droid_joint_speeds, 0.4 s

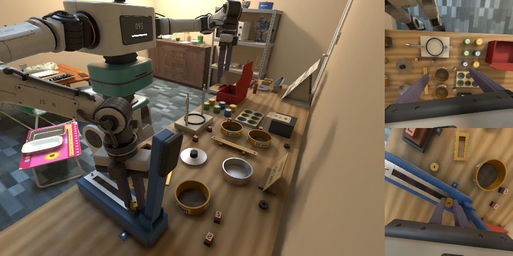R joints 75 79 -93 102 81 -70 103, 413 -446 82, 7 -1 -100, 98 20 7, 26. L joints 93 46 -77 101 95 -105 56, 458 224 288, 0 0 -100, 0 100 0, 128. Torso joints 408. Base. Camera 658 -700 524, -30 80 -52, 92 38 5

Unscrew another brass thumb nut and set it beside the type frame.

[0.18, -0.01, -0.20, 0.00, 0.02, 0.02, -1.65, 0.87, 0.00, 0.00, 0.00, 0.00, 0.00, 0.00, 0.00, 0.00, -0.001, 0.000, 0.000, 0.000]
